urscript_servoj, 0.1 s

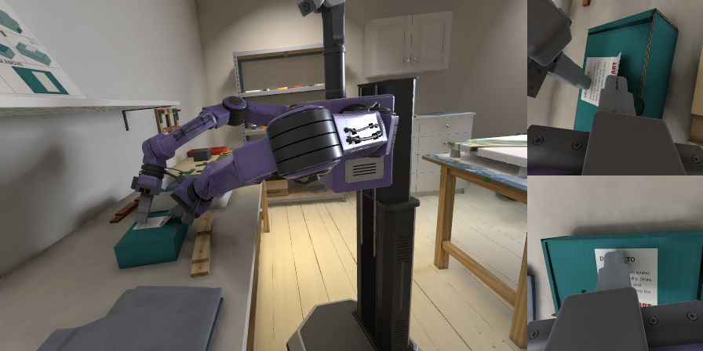R joints 107 3 56 60 -45 -52 59, 661 50 81, 33 33 -89, 9 -94 -32, 0. L joints 100 48 65 117 -142 -35 13, 569 54 87, 68 -51 -52, -61 1 -80, 0. Torso joints 666. Base. Camera 388 817 363, -11 -96 -25, -99 14 -9
servoj([1.8667, 0.0524, 0.9854, 1.0438, -0.7783, -0.9132, 1.0217]) # right
rq_move(255) # right
servoj([1.7416, 0.8367, 1.1321, 2.0442, -2.4849, -0.6194, 0.2219]) # left
rq_move(255) # left
set_torso([0.666])
set_base([0.000, 0.000, 0.0000])

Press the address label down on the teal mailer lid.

servoj([1.8525, 0.0471, 0.9791, 1.0353, -0.7825, -0.9002, 1.0145]) # right
servoj([1.7512, 0.8320, 1.1245, 2.0373, -2.4650, -0.6106, 0.2117]) # left
set_base([0.000, 0.000, 0.0003])
